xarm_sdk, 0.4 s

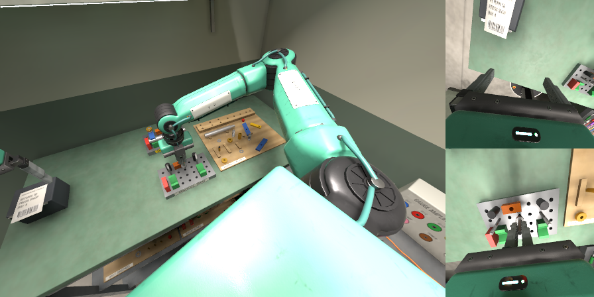R 503 -158 955, 1 0 -100, -19 -98 0, 9. L 566 238 1093, 0 0 -100, 0 -100 0, 110. Base. Head -40 48. Camera 116 -50 1440, 51 -43 -75, -64 -77 0
right.set_servo_cartesian([502.8, -157.9, 955.2, 179.9, -0.3, -11.0])
right.set_gripper_position(70)
left.set_servo_cartesian([566.4, 238.2, 1093.1, 180.0, 0.1, 0.0])
left.set_gripper_position(850)
base.move(0.0, 0.0, 0.0)
head.move(-39.8, 48.3)

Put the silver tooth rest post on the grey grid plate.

right.set_servo_cartesian([502.3, -157.7, 946.2, 179.9, -0.3, -11.0])
right.set_gripper_position(0)
left.set_servo_cartesian([566.3, 238.4, 1093.1, 180.0, 0.0, 0.0])
base.move(-0.1, 0.1, 0.0)
